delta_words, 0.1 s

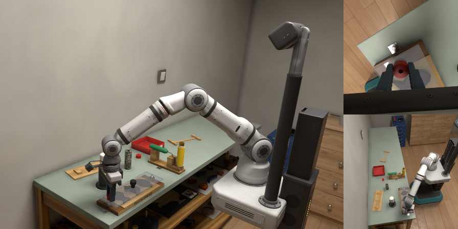R -193 707 1106, 1 100 0, -50 0 86, 27. Base. Camera 1564, 2 29 96, 100 -8 0

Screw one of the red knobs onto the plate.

R down 2 tipaway 0 open 13 B500500500
